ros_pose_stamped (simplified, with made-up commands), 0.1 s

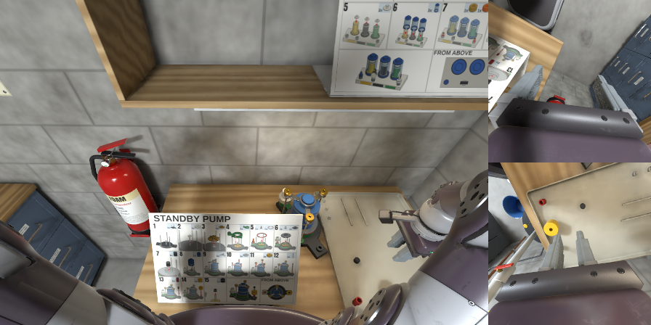R 275 -398 211, 2 1 -100, 100 -7 2, 26. L 136 387 178, 0 -1 -100, -30 95 -1, 94. Base. Camera 22 1 771, 72 1 -69, 1 -100 0
right_pose: {position: {x: 0.2753, y: -0.3983, z: 0.2111}, orientation: {x: 0.732, y: 0.682, z: 0.012, w: 0.002}}
right_gripper: {position: 0.0264}
left_pose: {position: {x: 0.1356, y: 0.3865, z: 0.1778}, orientation: {x: 0.151, y: -0.989, z: 0.004, w: 0.001}}
left_gripper: {position: 0.0940}
base: {forward: 0.0000, left: 0.0000, turn_left: 0.000}

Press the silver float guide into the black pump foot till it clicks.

right_pose: {position: {x: 0.2482, y: -0.4452, z: 0.1975}, orientation: {x: 0.732, y: 0.681, z: 0.005, w: 0.004}}
left_pose: {position: {x: 0.1357, y: 0.3865, z: 0.1778}, orientation: {x: 0.151, y: -0.989, z: 0.004, w: 0.001}}
base: {forward: -0.0001, left: 0.0001, turn_left: 0.000}
